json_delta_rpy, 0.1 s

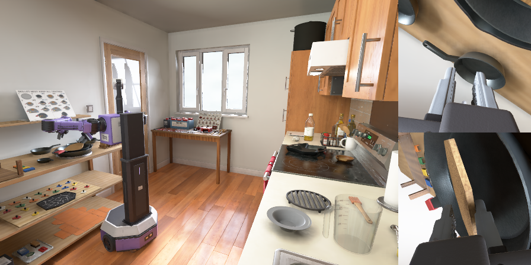R 431 192 100, -14 82 -56, 9 -55 -83, 28. L 565 301 155, 62 5 -79, -45 84 -31, 25. Base. Camera -1618 1151 574, 57 -80 -19, -82 -58 0

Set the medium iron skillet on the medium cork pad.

{"right": {"position": {"x": 0.6, "y": -3.3, "z": -4.3}, "rotation": {"roll": -1.3, "pitch": -0.2, "yaw": 0.0}}}
